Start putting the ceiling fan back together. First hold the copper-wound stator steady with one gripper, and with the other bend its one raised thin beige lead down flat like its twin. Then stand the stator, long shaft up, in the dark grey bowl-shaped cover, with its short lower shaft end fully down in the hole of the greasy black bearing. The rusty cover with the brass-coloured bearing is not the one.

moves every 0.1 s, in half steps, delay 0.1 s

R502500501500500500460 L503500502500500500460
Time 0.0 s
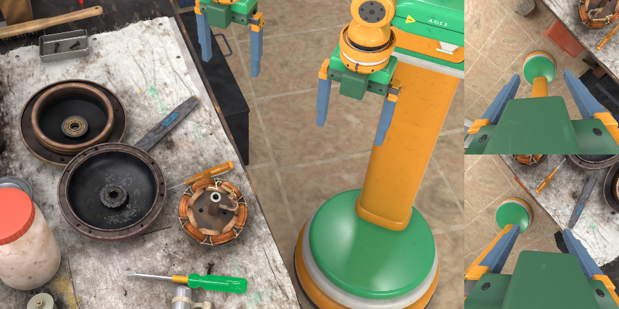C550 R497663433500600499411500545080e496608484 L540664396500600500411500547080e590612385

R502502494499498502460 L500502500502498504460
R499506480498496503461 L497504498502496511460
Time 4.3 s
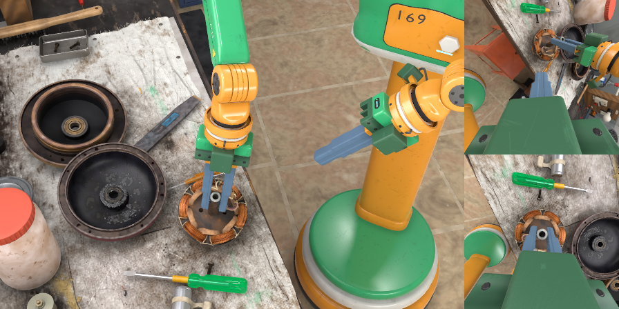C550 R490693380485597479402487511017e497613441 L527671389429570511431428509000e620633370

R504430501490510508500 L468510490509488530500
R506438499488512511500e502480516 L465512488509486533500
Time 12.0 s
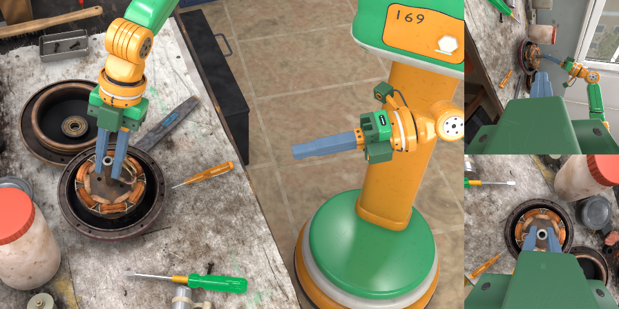C550 R446685391473592472406482528017e490620452 L519673394402517492484403482000e628677392

R504502505
R505502506
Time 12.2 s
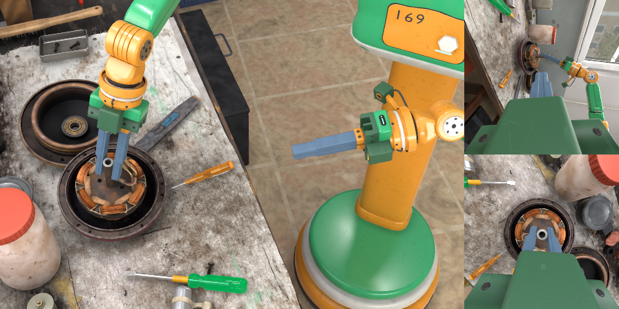C550 R446686391474592472406482528017e490620452 L519673394402517492484403482000e628677392

R505500506
R505500506e501502488
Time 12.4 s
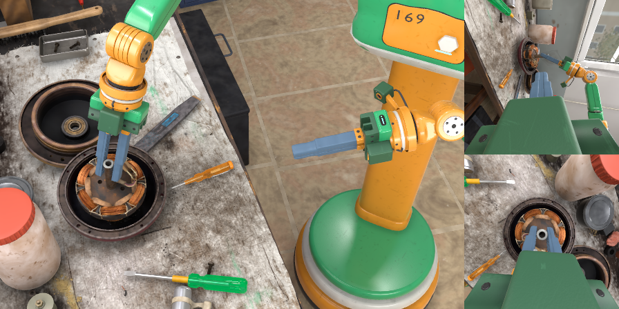C550 R446687391473592471406481528017e490621452 L519673394402517492485403482000e628677392

R504504505e502502487
R503508507e500504486
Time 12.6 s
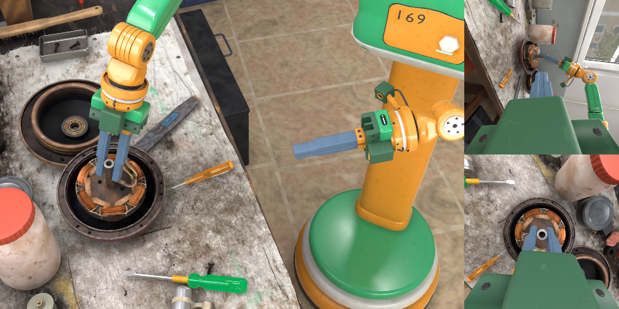C550 R446687391473592471406481528017e490621452 L520673394402517492485403482000e628677392

R503512507e500502486
R503516507502500497500e501502484
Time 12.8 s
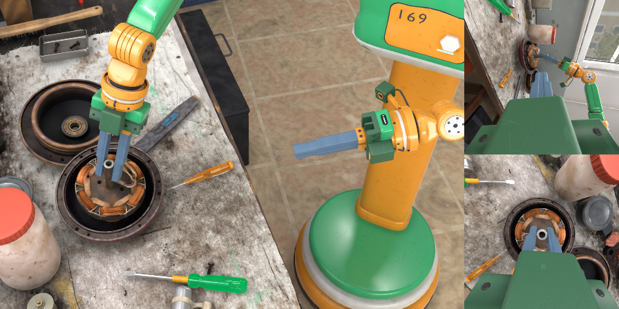C550 R446688392473592471406481528017e490620451 L520673394402517492485403482000e628677392

R502504501e503498488
R505496503e501498488
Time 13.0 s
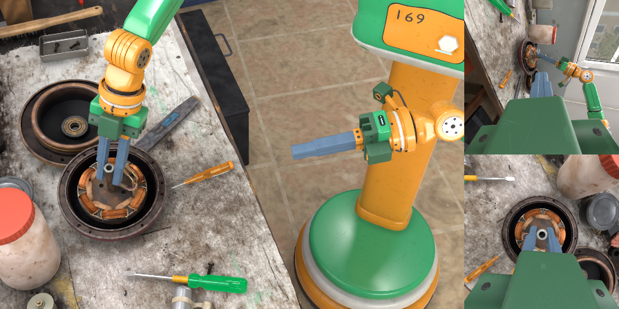C550 R446690392475592471405483528017e490621450 L519673394402517493484403482000e628677392

Re500502493
hold
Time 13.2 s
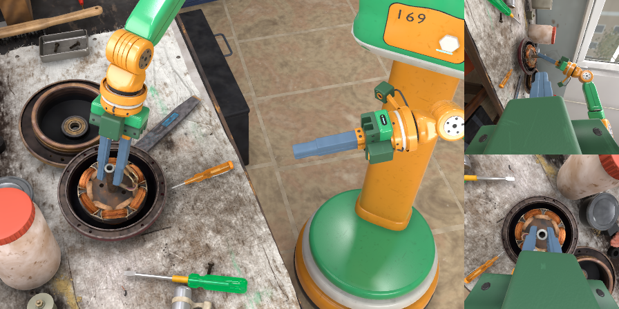C550 R446690392474592471406482528017e491620450 L520673394402517492485403482000e628677392

hold
hold
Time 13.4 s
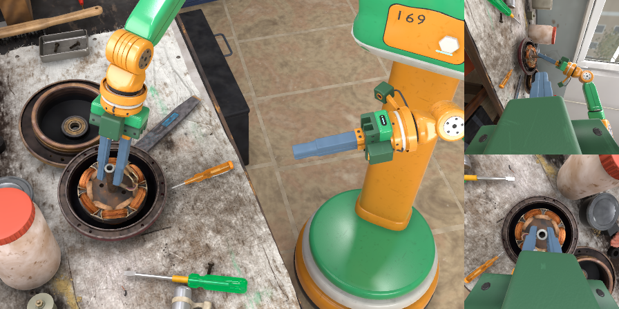C550 R446690392474592472406482528017e491621450 L519673394402517492484403482000e627677392

R505492503
hold
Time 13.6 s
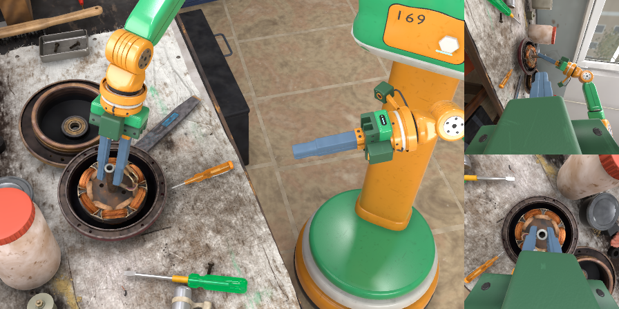C550 R446690392474592471406482528017e490620450 L519673394402517492485403482000e627677392

hold
hold
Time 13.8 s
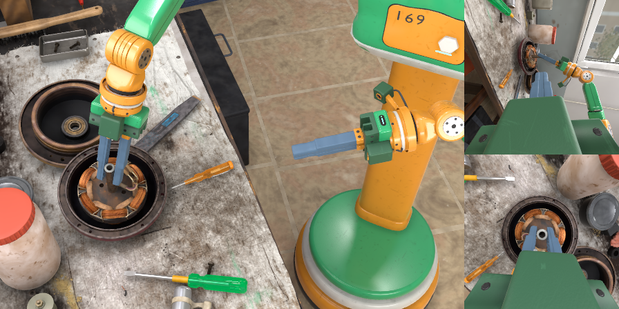C550 R446690392474592471406482528017e490620450 L519673394402517493484403482000e627677392

R507492504
hold
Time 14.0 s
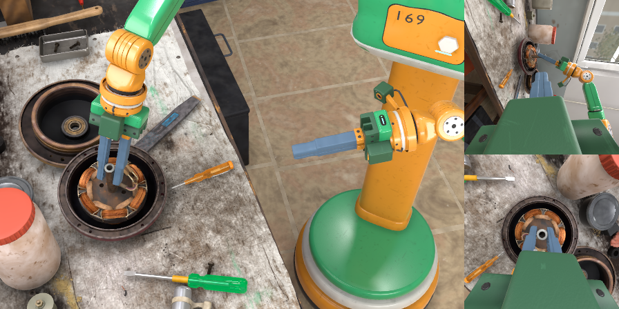C550 R446690392474592471406482528017e490620450 L519673394402517492484403482000e628677392

hold
hold
R506496502500500500528 L505498503500500500530
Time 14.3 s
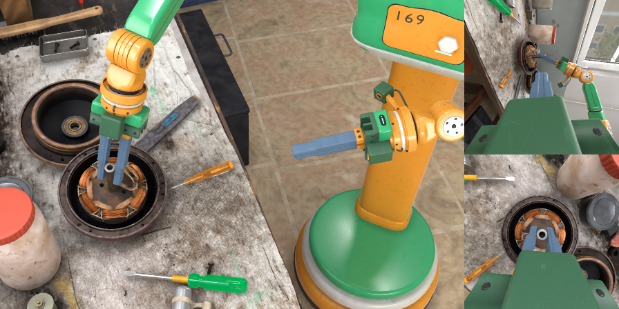C550 R446690392474592471406482528017e490620450 L519673394402517493484403482000e628677392

hold
R505498503
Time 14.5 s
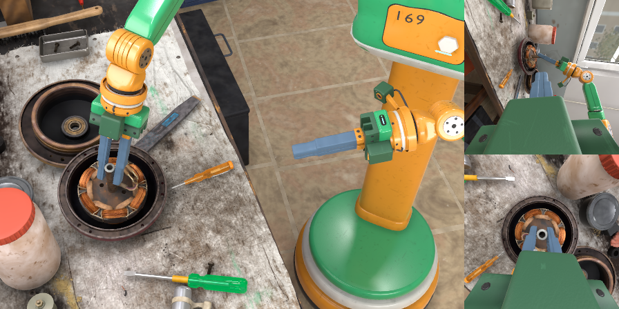C550 R446690392474592471406482528022e490620450 L519673394402517492484403482000e628677392

hold
R502498501
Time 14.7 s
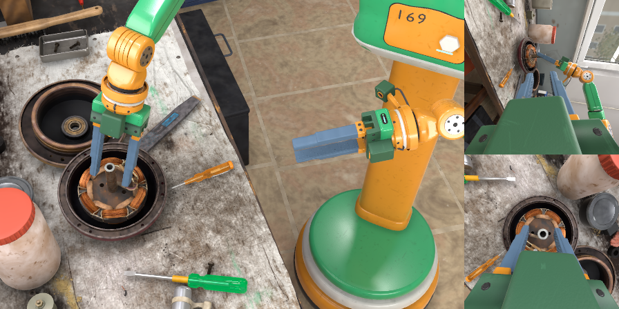C550 R446690392474592471406482528045e490620450 L520673395402517492484403482030e627677392

R505486506
R511468512
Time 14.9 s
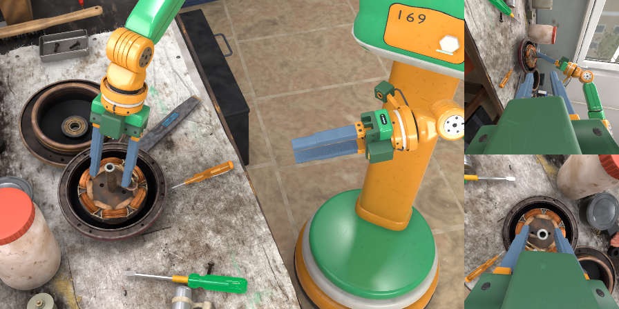C550 R446689392474592471406482528045e490620451 L519673394402517493484403482030e627677392

R521444519
R526426525
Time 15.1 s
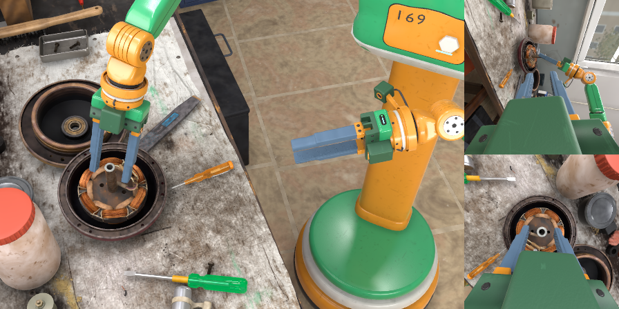C550 R447686393474592471406482528045e490618452 L519673394402517493484403482030e627677392

R528418526
R528424524 L503500499
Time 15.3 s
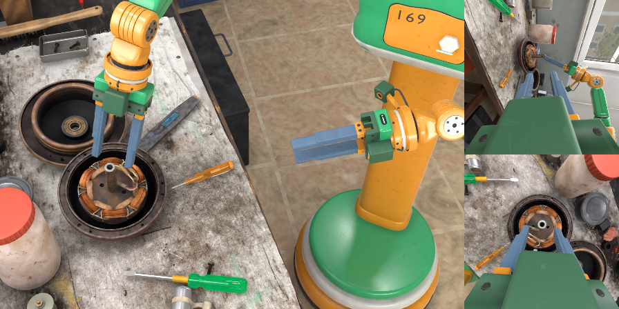C550 R449678396473592471406482528045e491613457 L520673395402517493484403482030e627677392

R522444517
R514464512
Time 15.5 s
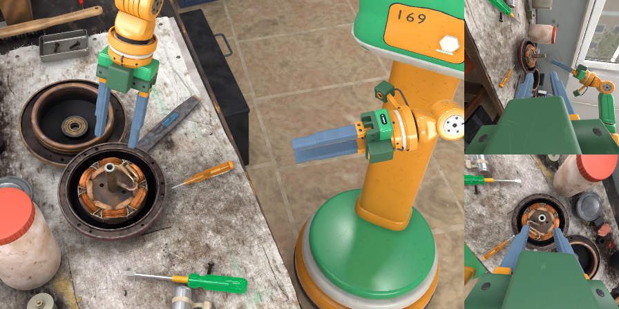C550 R452667399473592471406481528045e492608462 L520673395402517493484403482030e627677391

R507482507
hold
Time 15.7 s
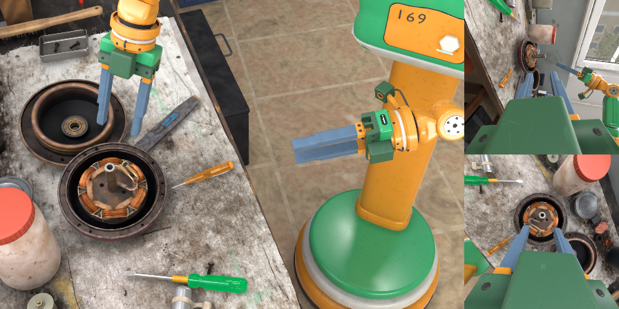C550 R453664400473592471406481527045e493608463 L520673394402517493484403482030e627677391

R503498502
hold
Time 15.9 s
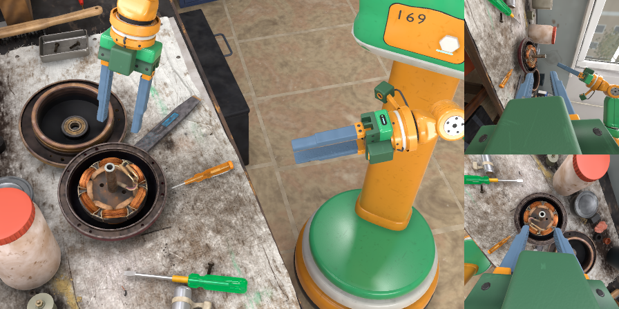C550 R453664400474592472406481527045e493608463 L520673394402517493484403482030e627677391

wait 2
L502500501
L500500500
hold
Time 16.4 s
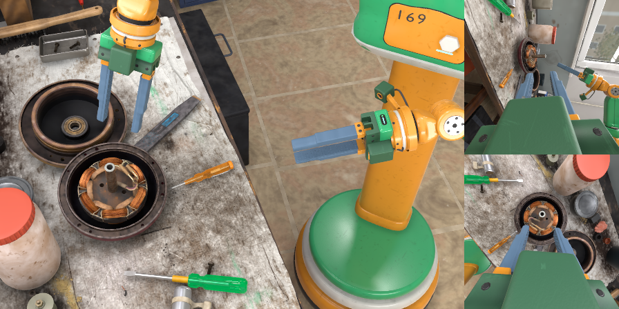C550 R453664400474592472406481527045e493608463 L519673394402517492484403482030e627677391

hold
hold
